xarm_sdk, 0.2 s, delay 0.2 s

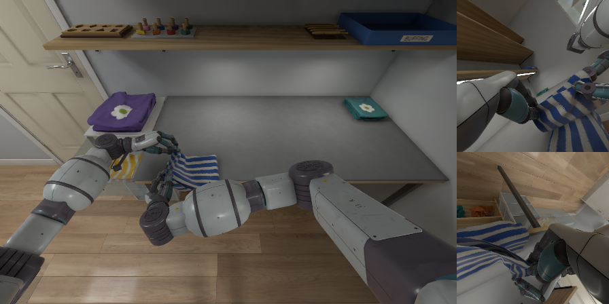R 570 245 889, 99 -10 0, 7 76 -65, 0, tips 18 41 152, 29 54 152, 6 57 152. L 702 239 897, 20 -70 -68, -20 65 -73, 0, tips 22 -49 155, 31 -67 156, 4 -58 153. Base. Head 0 49. Camera 164 1 1492, 66 0 -75, 0 -100 0
right.set_servo_cartesian([570.2, 244.7, 888.9, -90.4, 49.7, -96.1])
right.set_gripper_position(0)
right.move_thumb(17.6, 40.7, 152.4)
right.move_index(29.3, 54.3, 151.9)
right.move_middle(5.8, 56.7, 152.3)
left.set_servo_cartesian([701.6, 239.3, 896.6, -133.0, -0.7, -163.5])
left.set_gripper_position(0)
left.move_thumb(22.3, -48.6, 154.6)
left.move_index(31.2, -67.2, 156.3)
left.move_middle(4.0, -58.2, 152.9)
base.move(0.0, 0.0, 0.0)
head.move(0.0, 48.7)

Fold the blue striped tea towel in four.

right.set_servo_cartesian([569.2, 247.8, 884.8, -90.6, 49.3, -96.1])
right.move_thumb(25.3, 76.2, 137.8)
right.move_index(28.4, 35.9, 141.8)
right.move_middle(6.5, 49.0, 147.3)
left.set_servo_cartesian([701.2, 241.5, 892.7, -132.8, -0.7, -163.4])
left.move_thumb(26.4, -91.5, 134.0)
left.move_index(27.5, -35.4, 141.9)
left.move_middle(6.6, -49.5, 147.1)
head.move(0.0, 48.6)
